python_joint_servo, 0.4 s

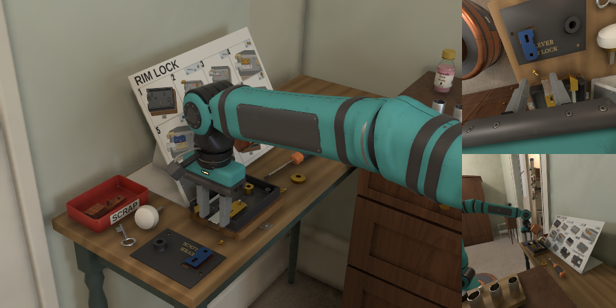R joints -16 1 104 0 75 76, 640 163 72, 0 0 -100, 87 49 0, 38. Base. Camera -200 497 725, 79 -35 -50, -40 -92 1
arm.servo_j([-0.276, 0.021, 1.808, -0.003, 1.311, 1.330])
arm.gripper.move(0.038)
base.move(0.000, 0.000, 0.000)

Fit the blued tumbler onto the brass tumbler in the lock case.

arm.servo_j([-0.343, 0.006, 1.879, 0.002, 1.257, 1.396])
